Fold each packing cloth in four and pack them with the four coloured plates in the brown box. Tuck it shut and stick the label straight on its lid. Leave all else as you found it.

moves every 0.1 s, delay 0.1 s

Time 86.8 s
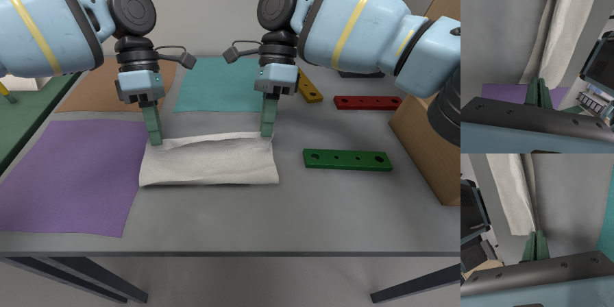C550 R516579330490584446488553584003e569533298 L464581323512585448511447416002e408531292 E500550

hold
R502502500500500499522 L498502500500500501521
hold
hold
hold
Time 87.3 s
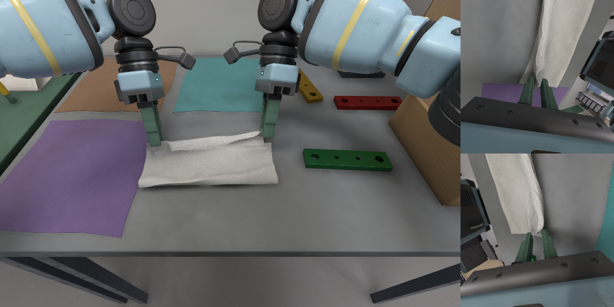C550 R517580330491584446489553584025e569533298 L464581323511585448512447416023e408531292 E500550

hold
hold
hold
R500500501 L500500501
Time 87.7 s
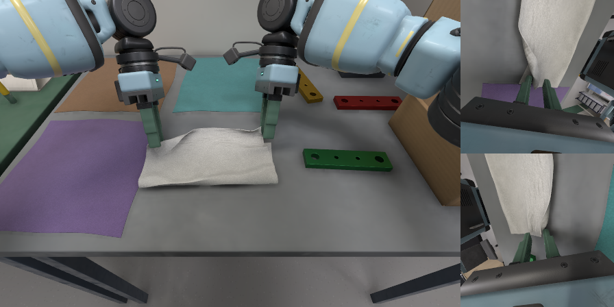C550 R517580330491584446489553584025e569533298 L464582323511585448512447416023e408531292 E500550

R500499507502500500500 L500499506502500500500
R500497512504500500503 L499497512503500500503
R500491513507502499500 L500493517506502499500e508492502
R502486512510505498505 L503489518509504498505e507488501
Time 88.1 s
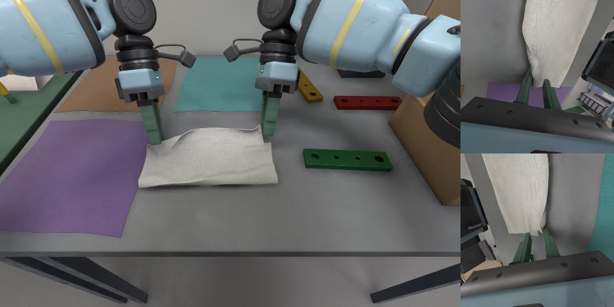C550 R517579332491585448489550586027e567533298 L463581326511586450512449415026e410531292 E500550

R504480506511509497500 L507482515511507497500e506486500
R504479500511511496503 L510479511511510496504e505485499
R503482496511513496500 L512480508511513495500e504487499
R502489494510514497500 L511486505510514496500
